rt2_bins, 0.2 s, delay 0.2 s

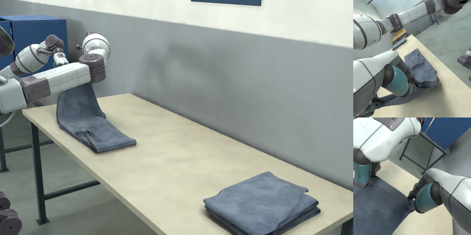R 747 285 211, 1 -18 -98, 1 98 -18, 0, tips 21 49 154, 31 65 156, 6 61 153. L 599 288 211, -1 -19 -98, 1 98 -19, 0, tips 20 -46 153, 31 -62 155, 5 -64 154. Base. Camera -180 -1799 733, 58 75 -32, 80 -60 3

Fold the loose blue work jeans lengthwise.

0 128 107 146 136 128 128 255 128 128 128 128 128 128 128 128 128 128 108 146 135 128 128 255 128 128 128 128 128 128 128 128 128 128 128 128
